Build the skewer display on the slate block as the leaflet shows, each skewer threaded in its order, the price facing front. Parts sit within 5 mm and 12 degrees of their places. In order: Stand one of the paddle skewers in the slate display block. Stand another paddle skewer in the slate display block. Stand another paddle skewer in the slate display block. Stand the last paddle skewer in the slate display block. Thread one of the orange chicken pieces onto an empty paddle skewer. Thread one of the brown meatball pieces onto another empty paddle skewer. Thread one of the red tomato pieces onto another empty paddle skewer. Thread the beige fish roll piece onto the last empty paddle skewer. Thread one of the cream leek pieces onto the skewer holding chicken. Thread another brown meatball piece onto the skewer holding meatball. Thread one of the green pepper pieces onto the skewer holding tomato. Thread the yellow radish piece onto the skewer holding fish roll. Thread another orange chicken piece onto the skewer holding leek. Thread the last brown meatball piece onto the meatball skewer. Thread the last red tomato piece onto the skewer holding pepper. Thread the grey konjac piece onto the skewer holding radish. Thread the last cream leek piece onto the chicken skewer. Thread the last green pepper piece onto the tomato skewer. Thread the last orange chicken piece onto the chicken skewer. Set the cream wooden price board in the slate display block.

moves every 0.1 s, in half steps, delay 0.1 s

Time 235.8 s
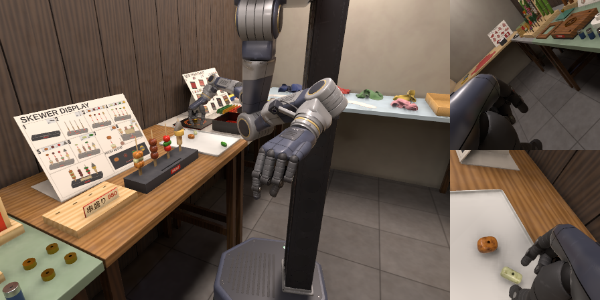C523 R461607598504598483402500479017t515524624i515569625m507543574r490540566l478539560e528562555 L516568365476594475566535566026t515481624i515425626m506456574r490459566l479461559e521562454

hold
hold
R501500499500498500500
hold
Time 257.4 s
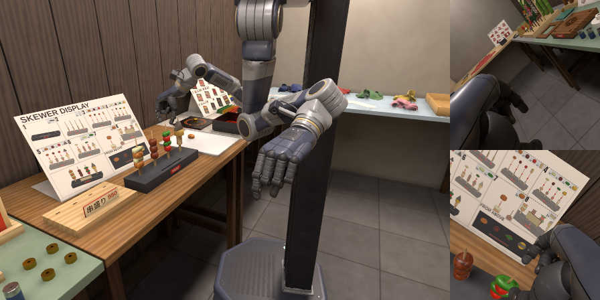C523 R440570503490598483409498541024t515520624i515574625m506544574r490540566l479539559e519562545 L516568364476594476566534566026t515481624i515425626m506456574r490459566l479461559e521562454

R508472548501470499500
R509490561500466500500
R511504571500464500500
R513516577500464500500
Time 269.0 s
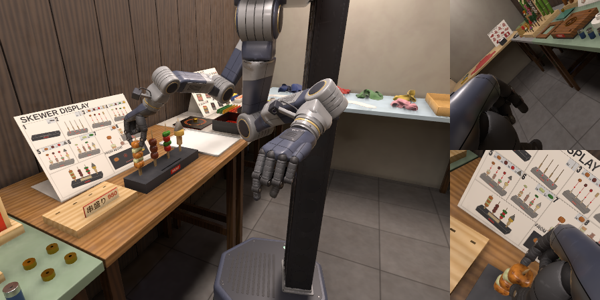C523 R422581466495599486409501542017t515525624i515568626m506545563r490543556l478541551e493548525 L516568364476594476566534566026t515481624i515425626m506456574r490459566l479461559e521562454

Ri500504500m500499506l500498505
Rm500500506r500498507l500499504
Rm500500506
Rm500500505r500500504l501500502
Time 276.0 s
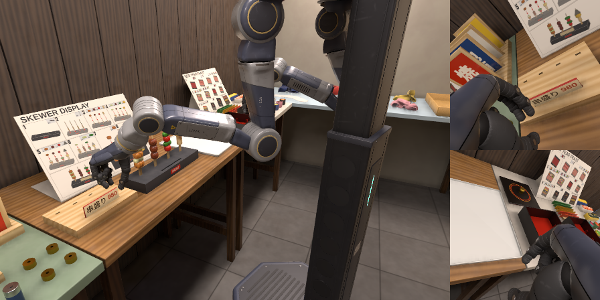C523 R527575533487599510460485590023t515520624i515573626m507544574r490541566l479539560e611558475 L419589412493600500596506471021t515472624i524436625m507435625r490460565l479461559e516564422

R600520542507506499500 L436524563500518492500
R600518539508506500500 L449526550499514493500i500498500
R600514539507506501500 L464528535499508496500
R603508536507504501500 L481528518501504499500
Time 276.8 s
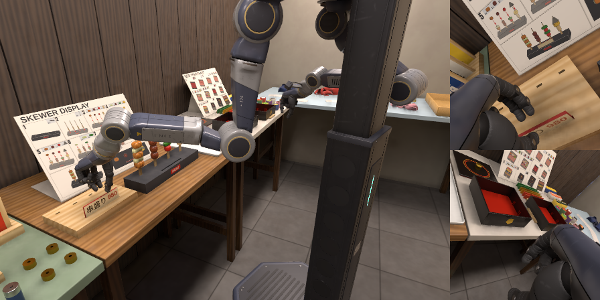C523 R568579549488597521466477591023t515520624i515573626m507544574r490541566l479539560e632535454 L406599424500600500592500461022t515472624i524435625m506435625r490460566l479461560e504563421

R603484522508506500500
R586484516506506500500
R569488511504504499500e511454483
R559490509504504499500e478486463
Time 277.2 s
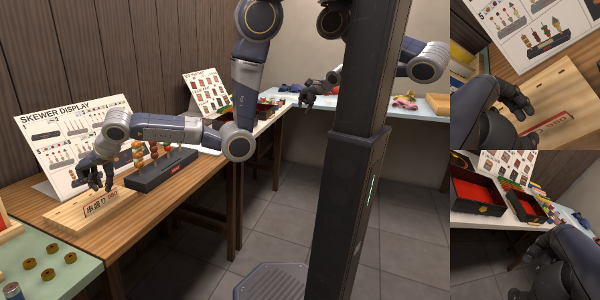C523 R590575554489596525469472591023t515520624i515573626m507544574r490541566l479539560e644515452 L407599424500600500592500461022t515472624i524435625m506435625r490460566l479461560e504563421

R561488508506504500500e461500454
R564486508504504501500e461506460
R566484508503504500500e466506469
R569484508506502500500e473504479
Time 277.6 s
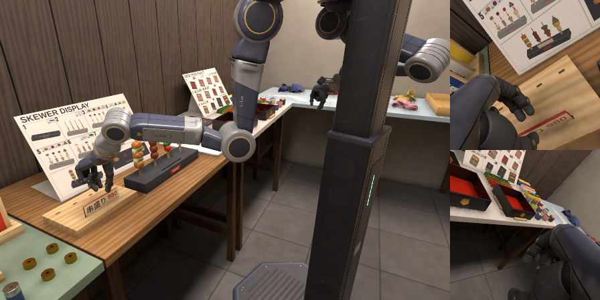C523 R604572555490595529473470591023t515520624i515573626m507544574r490541566l479539560e636516444 L407599424500600500592500461022t515472624i524435625m506435625r490460566l479461560e504563421

R578482511506502500500e476510484
R578482511506504500500e469528488
R558484508e466538494
R534490503e473534498
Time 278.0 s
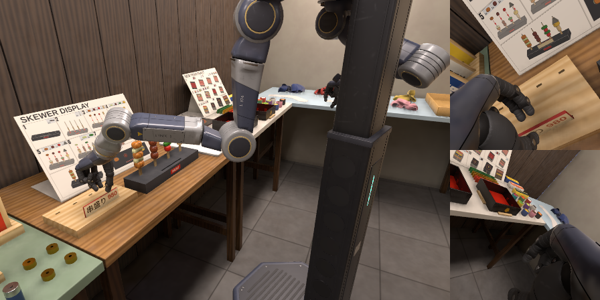C523 R619569558491594533474466591023t515520624i515573626m507544574r490541566l479539560e630521442 L407599424500600500592500461022t515472624i524435625m506435625r490460566l479461560e504563421

R516496502e487518498
Re499504499
hold
L500498500
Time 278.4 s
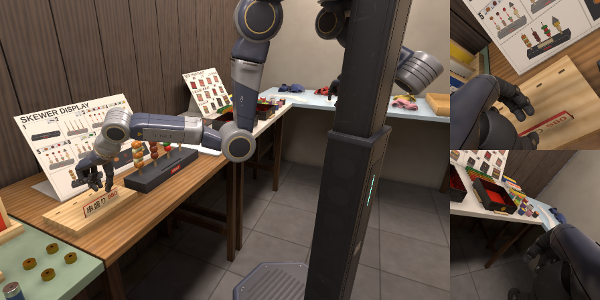C523 R621568558491594533474466591023t515520624i515573626m507544574r490541566l479539560e629523442 L407599424500600500592500461022t515472624i524435625m506435625r490460566l479461560e504563421

hold
hold
R500502500
L499500501
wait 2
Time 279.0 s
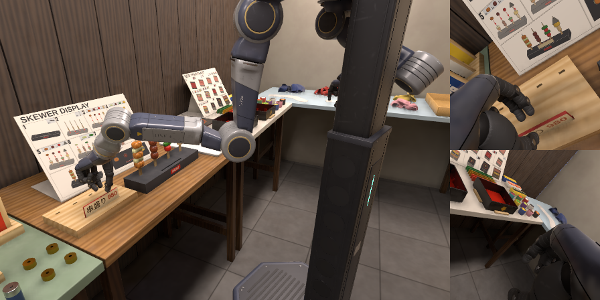C523 R621568558491594532474466591023t515520624i515573626m507544574r490541566l479539560e629523442 L406599424500600500592500461022t515472624i524435625m506435625r490460566l479461560e504563421

hold
L500508500
L499518499
L499526499
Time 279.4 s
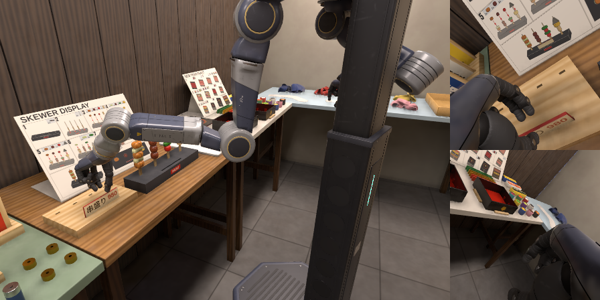C523 R621568558491594532474466591023t515520624i515573626m507544574r490541566l479539560e629523442 L406600424500600500592500461022t515472624i524435625m506435625r490460566l479461560e504563421

L500528500t500497501i500503501m500505500
L500526500t500496501i500504501
L500520500t500496500i500506500m500506500
Lt500494500i500507500m500506500
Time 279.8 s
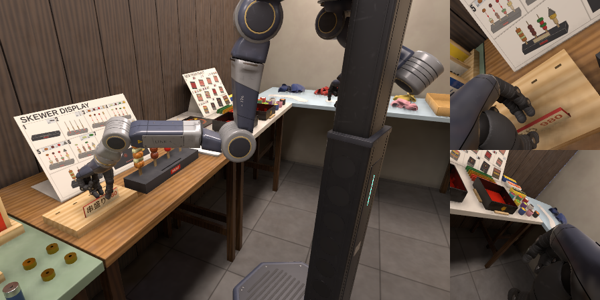C523 R621568558491594532474466591023t515520624i515573626m507544574r490541566l479539560e629523442 L406606424500600500592500461015t515469625i524438626m506439626r490460566l479461560e504563421

Lt500494500i500507500m500506500
Lt500495500i500507500m500506500
Lt500495500i500507499m500506500
Lt500497499i500503499m500502499
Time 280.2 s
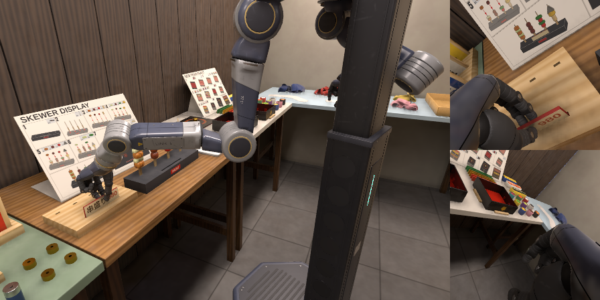C523 R621568558491594532474466591023t515520624i515573626m507544574r490541566l479539560e629523442 L406607424500600500592500461003t515464625i524446626m507445626r490460566l479461560e504563421

Lt501492497i499503498m499503497r500500499l500499498
Lt501487495i498504498m499504497r500500497l501500497
Li498505498m499505497l501500497
Lm500506497r500500497l501499497
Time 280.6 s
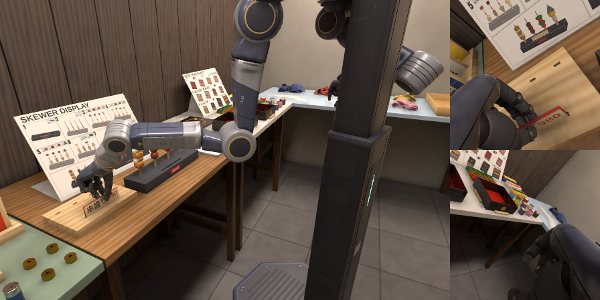C523 R621568558491594532474466591023t515520624i515573626m507544574r490541566l479539560e629523442 L406607424500600500592500461001t515462624i524447626m506446625r490460564l479461558e504563421

Li499506498r500500497l501500497
Lr500500497l500500498
Lt502489496r500500497l500500498
hold
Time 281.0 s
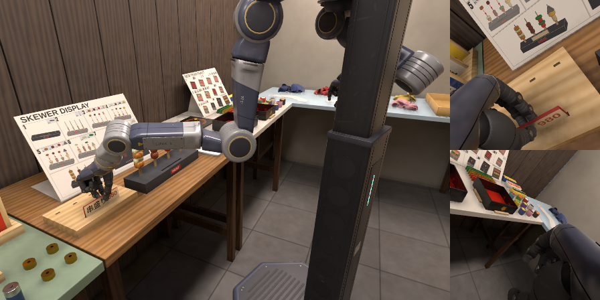C523 R621568558491594532474466591023t515520624i515573626m507544574r490541566l479539560e629523442 L406607424500600500592500461001t515462624i524447626m507446625r490460561l479461555e504563421

L500488500r500499497l500499498
L500474500
L503462500
L504452501r499499498l500499499
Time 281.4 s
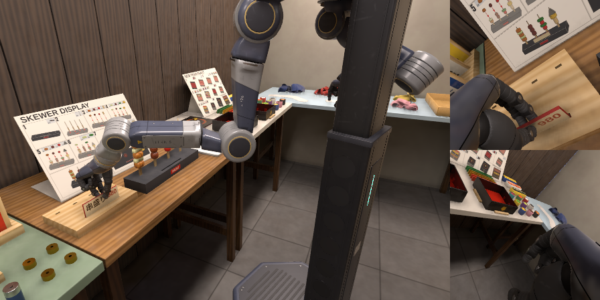C523 R621568558491594532474466591023t515520624i515573626m507544574r490541566l479539560e629523442 L406604424500600500592500461001t515462624i524447626m507446625r491459558l479460552e504563421

L515440513499500501500
L532434527
L556448546499500504500r500498499l500499499
L572466562499500504500
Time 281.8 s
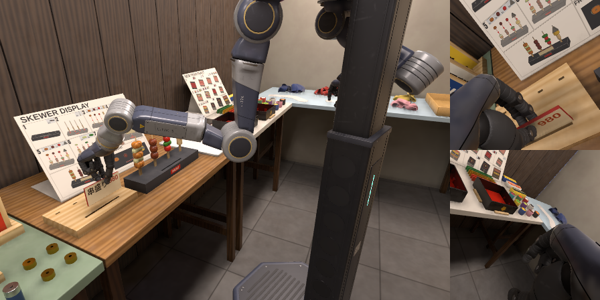C523 R621568558491594532474466591023t515520624i515573626m507544574r490541566l479539560e629523442 L409592427499600500592501461001t515462624i524447626m507446625r490458556l478459551e506564421

R501500499501500501500 L581480572499500504500
L583488573499500504500
L581494574500500503500
L577496576500500503500
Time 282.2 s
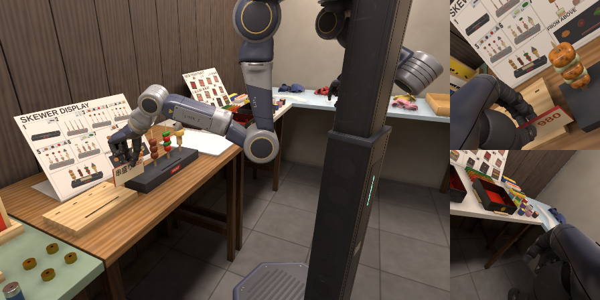C523 R621568558490594533475466590023t515520624i515573626m507544574r490541566l479539560e628523442 L426587441495600498592504461001t515462624i524447626m507446625r490457556l478458551e523564419

L576498577500500506500e561486479
L574502579
L573504580500500503500
L571504584499502504500
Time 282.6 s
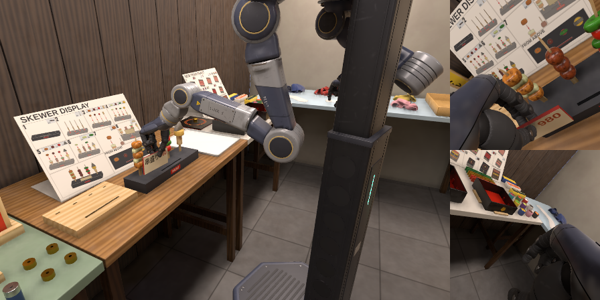C523 R621568558490594533475466590023t515520624i515573626m507544574r490541566l479539560e628523442 L444586460491600498592507461001t515462624i524447626m507446625r490457556l478458551e537560413

L566508587499502504500
L553512585499500504500
L523516578500500506500
L494520565
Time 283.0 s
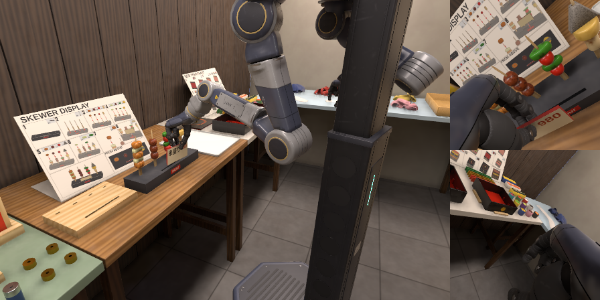C523 R621568558490594533475466590023t515520624i515573626m507544574r490541566l479539560e628523442 L457588479487599497591511460001t515462624i524447626m507446625r490457556l478458551e532562410

L470520546
L460518528
L463514517
L472510511
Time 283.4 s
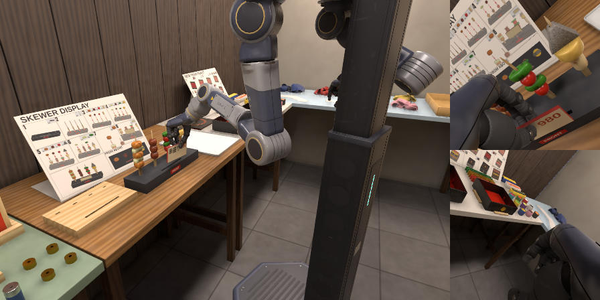C523 R621568558490594533474466590023t515520624i515573626m507544574r490541566l479539560e628523442 L451593488486599497591511460001t515462624i524447626m507446625r490457556l478458551e521564415

L484504507
L496500501
hold
hold
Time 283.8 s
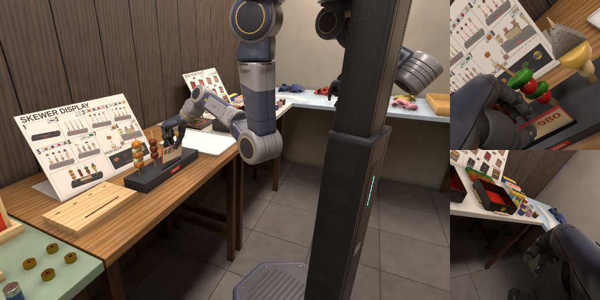C523 R621568558490594533474466590023t515520624i515573626m507544574r490541566l479539560e628523442 L448594490486599497591511460001t515462624i524447626m507446625r490457556l478458551e519564416

hold
L500504497500500503500
L500508494501500504500
L500510494504502504500
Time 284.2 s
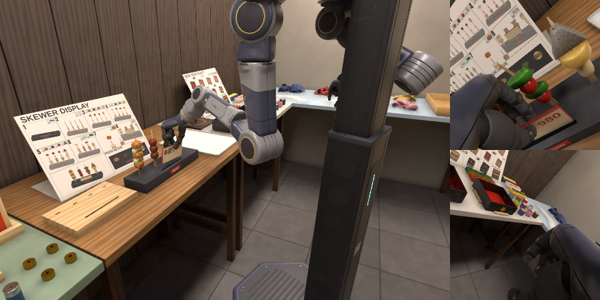C523 R621568558490594533474466590023t515520624i515573626m507544574r490541566l479539560e628523442 L448594490485599497591513460001t515462624i524447626m507446625r490457556l478458551e521564415

L500508494
L499508496501502501500
L499506499
L497506500
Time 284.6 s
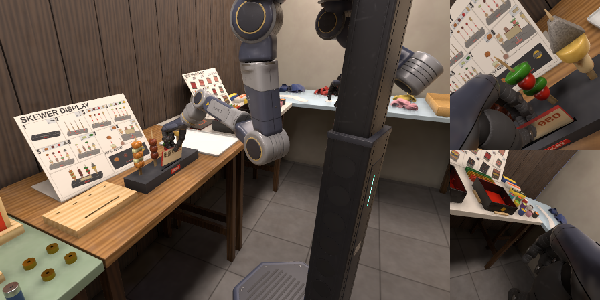C523 R621568558490594533474466590023t515520624i515573626m507544574r490541566l479539560e628523442 L448596489483599499590515459001t515462624i524447626m507446625r490457556l478458551e523563414

L497506500
L499504499
L501502499
L503502497
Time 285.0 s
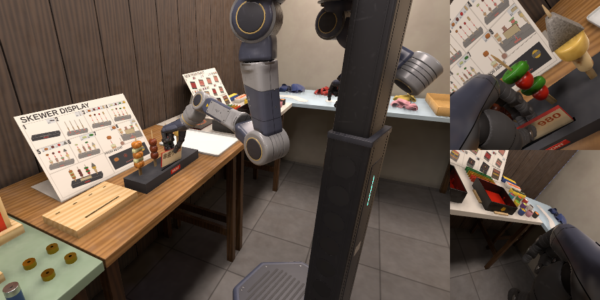C523 R621568558490594533474466590023t515520624i515573626m507544574r490541566l479539560e628523442 L448597489483599499590515459001t515462624i524447626m507446625r490457556l478458551e523563414

L503502497
L501502499
L501502499
L501504499
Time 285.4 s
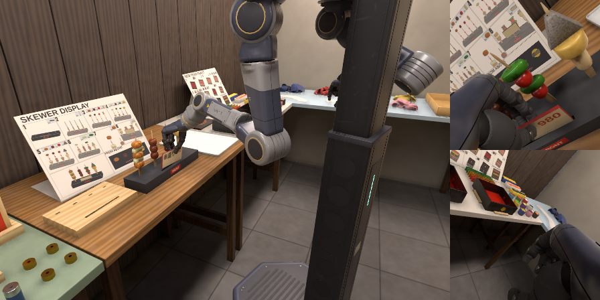C523 R621568558490594533474466590023t515520624i515573626m507544574r490541566l479539560e628523442 L448598489483599499590515459001t515462624i524447626m507446625r490457556l478458551e524563414

hold
L500504503501500501500
L500506506
L500506503501500501500
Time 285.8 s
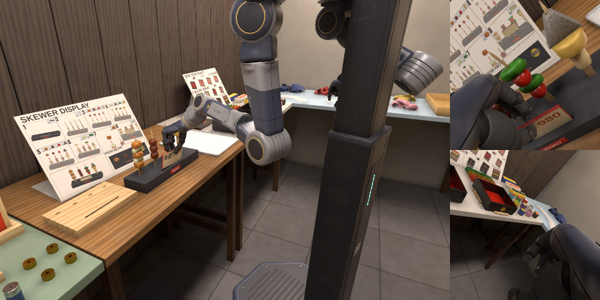C523 R621568558490594533474466590023t515520624i515573626m507544574r490541566l479539560e628523442 L448599489483598500590516459001t515462624i524447626m507446625r490457556l478458551e524563414

L499504501504500501500
L499506499507500499500
L499508496509500497500
R500500500 L497510494510502499500
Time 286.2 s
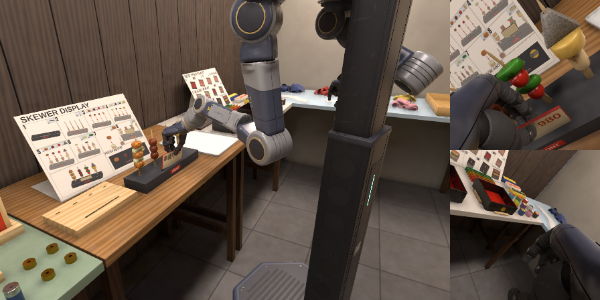C523 R621568558490594533474466590023t515520624i515573626m507544574r490541566l479539560e628523442 L448600490483598503590517460000t515462624i524447626m507446625r490457556l478458551e526563413

L496510496510502499500
L497510497507500499500
L497510497
L499512499503500500500
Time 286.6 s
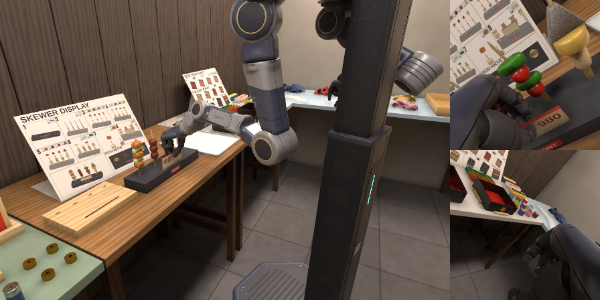C523 R621568558490594533474466590023t515520624i515573626m507544574r490541566l479539560e628523442 L447602489484598509590518460000t515462624i524447626m507446625r490457556l478458551e529563413

L497512500
L500512500501500501500
L500510500
L500508500
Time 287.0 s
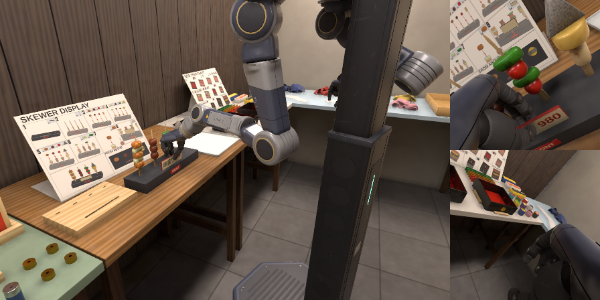C523 R621568558490594533474466590023t515520624i515573626m507544574r490541566l479539560e628523442 L447605489483598510590519460000t515462624i524447626m507446625r490457556l478458551e529562413

hold
L500500500
hold
Lt502490497
Lt501495499i499503499m500503499
